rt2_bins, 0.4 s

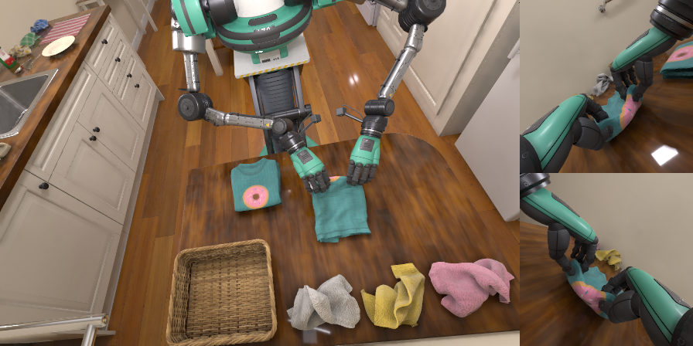R 512 95 841, 32 21 -92, 86 34 37, 2, tips 17 40 123, 23 58 127, 4 57 125, -13 52 123, -28 52 110. L 505 186 841, 29 -24 -93, -83 41 -37, 2, tips 16 -43 122, 18 -61 126, 5 -59 126, -13 -54 122, -28 -55 109. Base. Camera 915 16 1556, -56 -13 -82, 7 98 -20

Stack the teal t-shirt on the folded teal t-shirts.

0 129 128 157 128 128 128 255 128 129 127 127 127 127 128 128 128 128 127 128 128 128 128 128 128 157 128 128 128 255 128 128 128 128 129 127 128 128 128 128 129 128 128 129 128 128 128 128
